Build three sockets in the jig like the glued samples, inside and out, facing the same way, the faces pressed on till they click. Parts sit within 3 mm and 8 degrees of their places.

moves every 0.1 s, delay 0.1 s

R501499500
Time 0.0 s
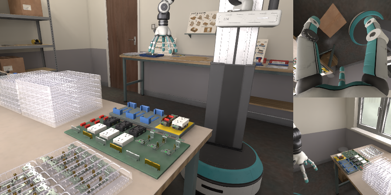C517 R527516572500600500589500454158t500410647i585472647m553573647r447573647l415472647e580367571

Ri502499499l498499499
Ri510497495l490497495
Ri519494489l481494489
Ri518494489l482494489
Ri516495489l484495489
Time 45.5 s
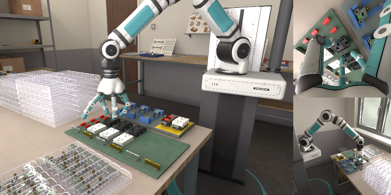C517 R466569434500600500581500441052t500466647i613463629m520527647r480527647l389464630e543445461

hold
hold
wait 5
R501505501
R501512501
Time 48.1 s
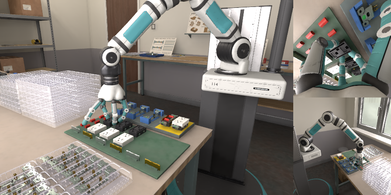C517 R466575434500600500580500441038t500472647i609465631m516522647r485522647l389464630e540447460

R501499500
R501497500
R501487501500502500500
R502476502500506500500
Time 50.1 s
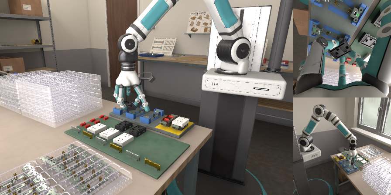C517 R482564447500600500406500467038t500472647i609465631m516522647r485522647l389464630e555434468

R511499509500540500500
R511499508500539500500
R510499508500537500500
R509499508500535500500
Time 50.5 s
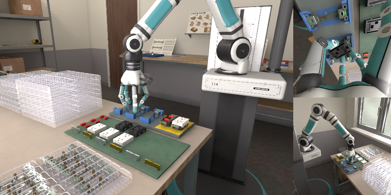C517 R487564451500600500404500527038t500472647i609465631m516522647r485522647l389464630e558432470

R508503506500526500500
R505506504500516500500
R502505502500508500500
hold
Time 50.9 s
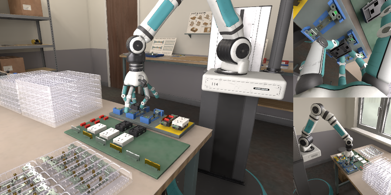C517 R490566453500600500419500559038t500472647i609465631m516522647r485522647l389464630e559431471

hold
hold
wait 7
R502501502496500502500
R502503502493501503500
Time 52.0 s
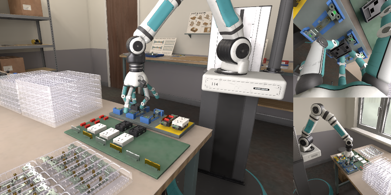C517 R490566453500600500419500559038t500472647i609465631m516522647r485522647l389464630e559431471

R501503502495501502500
R501503501
R501502501500500499500
R501501501502500498500
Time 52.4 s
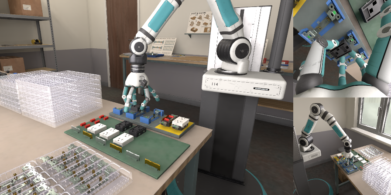C517 R490568453497600493420502560038t500472647i609465631m516522647r485522647l389464630e560431472

R500502500504500498500
R500503499504500498500
R500505499502500498500
R500507500
